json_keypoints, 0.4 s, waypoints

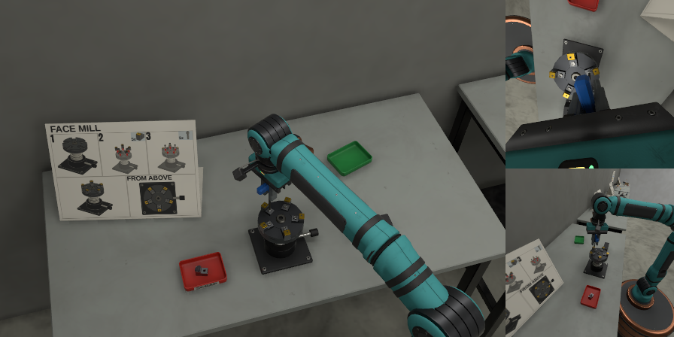R 441 383 1108, 1 0 -100, 68 74 0, 15. Camera -487 310 2374, 62 8 -78, 10 -99 -2
{"arm": {"points": [439.9, 383.2, 1227.8, 429.1, 369.9, 1107.7, 452.9, 395.9, 1107.8]}}

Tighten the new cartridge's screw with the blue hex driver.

{"arm": {"points": [441.5, 383.4, 1225.4, 431.4, 385.0, 1105.5, 451.0, 381.2, 1105.4]}}
